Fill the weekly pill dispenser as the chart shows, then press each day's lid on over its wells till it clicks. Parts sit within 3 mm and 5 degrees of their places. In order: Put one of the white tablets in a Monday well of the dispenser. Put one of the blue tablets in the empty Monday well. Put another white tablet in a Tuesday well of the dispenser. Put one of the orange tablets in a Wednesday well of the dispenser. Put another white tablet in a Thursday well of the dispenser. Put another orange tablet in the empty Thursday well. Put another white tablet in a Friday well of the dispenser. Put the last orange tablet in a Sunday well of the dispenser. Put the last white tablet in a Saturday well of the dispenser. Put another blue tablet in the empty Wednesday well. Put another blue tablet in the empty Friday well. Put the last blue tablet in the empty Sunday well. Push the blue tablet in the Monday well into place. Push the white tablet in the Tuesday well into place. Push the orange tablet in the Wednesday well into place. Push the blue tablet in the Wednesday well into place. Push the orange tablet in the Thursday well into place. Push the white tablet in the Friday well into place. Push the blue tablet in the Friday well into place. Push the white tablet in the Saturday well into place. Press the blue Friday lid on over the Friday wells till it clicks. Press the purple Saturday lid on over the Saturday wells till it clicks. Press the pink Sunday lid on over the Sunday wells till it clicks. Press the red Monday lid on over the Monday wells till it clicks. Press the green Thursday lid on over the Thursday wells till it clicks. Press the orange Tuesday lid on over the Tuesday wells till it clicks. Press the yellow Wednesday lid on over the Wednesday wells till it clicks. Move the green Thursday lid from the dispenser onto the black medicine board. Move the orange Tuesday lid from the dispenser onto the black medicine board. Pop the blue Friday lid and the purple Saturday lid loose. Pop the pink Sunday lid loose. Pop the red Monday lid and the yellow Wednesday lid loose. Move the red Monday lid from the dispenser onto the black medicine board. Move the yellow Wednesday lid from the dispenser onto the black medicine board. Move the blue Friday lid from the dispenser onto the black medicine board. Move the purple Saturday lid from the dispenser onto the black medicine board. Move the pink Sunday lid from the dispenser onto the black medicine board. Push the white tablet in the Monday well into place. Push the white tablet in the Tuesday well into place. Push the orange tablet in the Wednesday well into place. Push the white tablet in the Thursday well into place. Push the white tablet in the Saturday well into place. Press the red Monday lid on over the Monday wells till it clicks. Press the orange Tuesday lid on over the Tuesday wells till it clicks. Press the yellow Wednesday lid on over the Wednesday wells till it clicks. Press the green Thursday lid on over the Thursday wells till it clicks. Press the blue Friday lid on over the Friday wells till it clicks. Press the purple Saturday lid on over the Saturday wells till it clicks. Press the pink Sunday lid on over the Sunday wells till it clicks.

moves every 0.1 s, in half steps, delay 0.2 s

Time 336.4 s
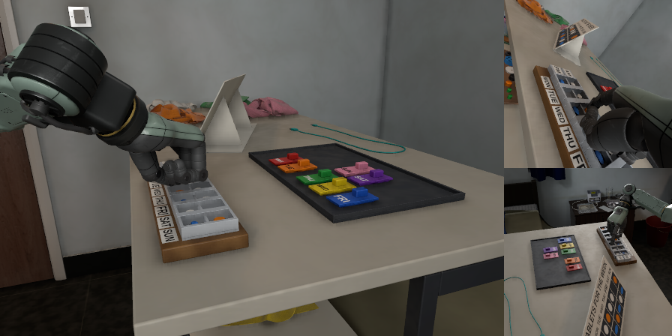C517 R469552382511598518548479585000t541593613i537633644m507549577r486545571e387509398

R500480500
R500470497
R501472479500506500500
R502480460500510500500
R501490456500510500500i500501500
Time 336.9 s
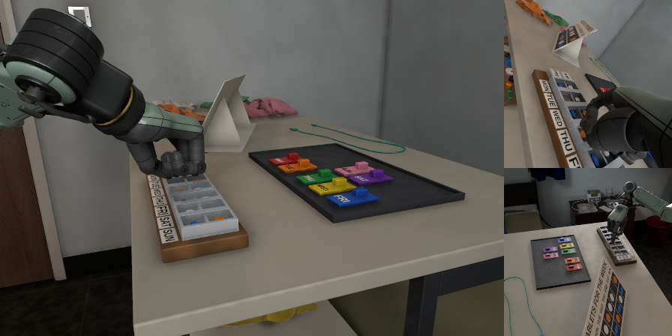C517 R469547380511598518549479585000t541593613i537631645m507549577r486545571e387508397

R501498462501508502500
R501500479
R501500494500502500500
hold
hold
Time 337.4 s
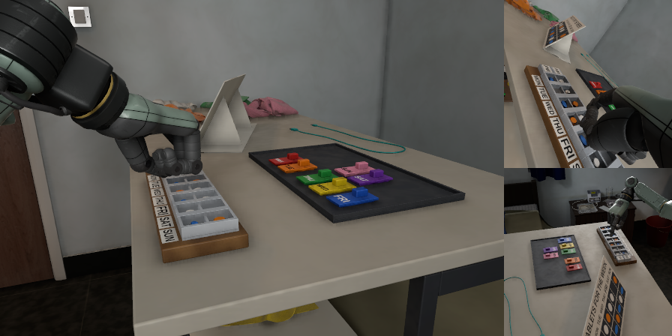C517 R469545372511598518554479581000t541593613i537632645m507549577r486545571e389508394

R498514501497500500500
R498526501
R500528500
R500524500
R500518500
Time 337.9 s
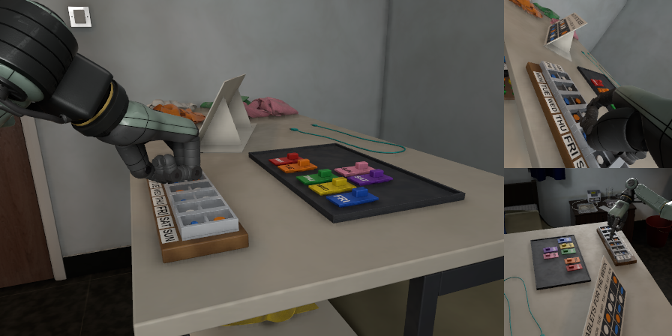C517 R469549373512598517554480581000t541593613i537632645m507549577r486545571e388508394

R500512500
R503506500
R506504501i500499500
R507502499
R507502499i500497501
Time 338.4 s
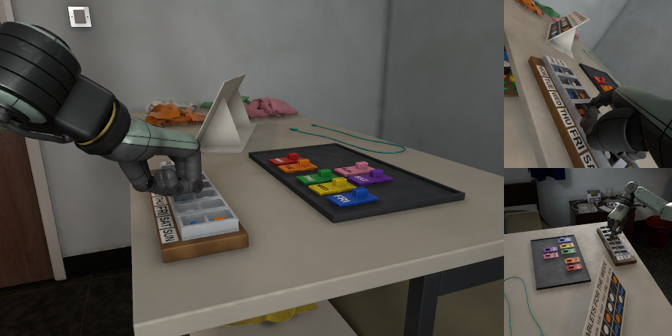C517 R469552373512598517554479581000t541593613i537635644m507549577r486545571e388508394

R506498501i500495501
R501492502i500495502
R500480500
R500470497i500498501
R499472483500502500500i500501500
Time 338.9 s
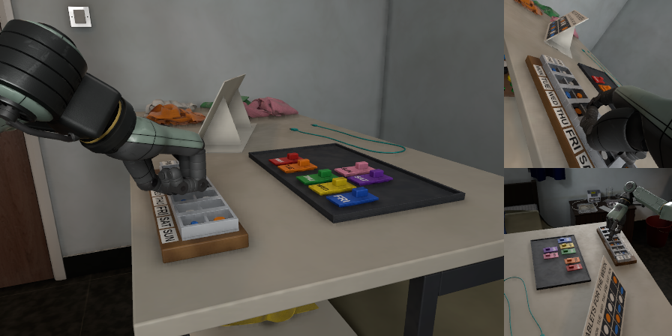C517 R470551373512598517554479581000t541593613i537631645m507549577r486545571e389508394

R497480467500504500500
R495486448500506500500
R492490435500506500500
R494494434501506502500
R495498441501506502500
